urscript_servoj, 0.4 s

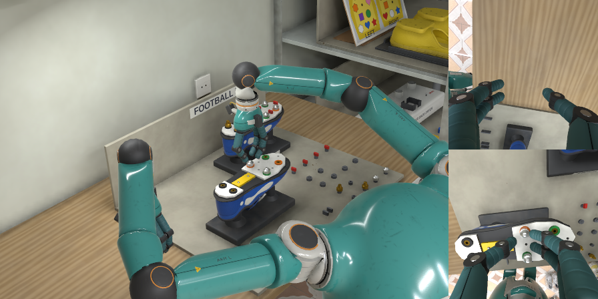R joints 144 28 -78 61 -69 102 -36, 525 70 192, 0 -1 -100, 22 -98 1, 20, tips 0 -19 145, 12 18 147, -12 18 146. L joints 141 122 -83 114 -68 112 49, 349 458 177, 0 -1 -100, 91 41 0, 62, tips 0 40 145, 12 -39 146, -12 -39 147. Torso joints 333. Base. Camera -741 850 1076, 76 -42 -50, -51 -86 -5
servoj([2.5206, 0.4869, -1.3660, 1.0646, -1.1979, 1.7870, -0.6207]) # right
rq_move(214) # right
set_thumb([0.000, -0.019, 0.145]) # right
set_index([0.012, 0.018, 0.147]) # right
set_middle([-0.012, 0.018, 0.146]) # right
servoj([2.4680, 2.1374, -1.4466, 1.9842, -1.1826, 1.9563, 0.8560]) # left
rq_move(129) # left
set_thumb([0.000, 0.040, 0.145]) # left
set_index([0.012, -0.039, 0.146]) # left
set_middle([-0.012, -0.039, 0.147]) # left
set_torso([0.333])
set_base([0.000, 0.000, 0.0000])

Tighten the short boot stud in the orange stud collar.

servoj([2.5163, 0.4807, -1.3688, 1.0553, -1.2043, 1.7801, -0.6274]) # right
set_thumb([0.000, -0.019, 0.146]) # right
set_middle([-0.012, 0.018, 0.147]) # right
rq_move(128) # left
set_thumb([0.000, 0.041, 0.145]) # left
set_base([0.000, 0.000, 0.0001])
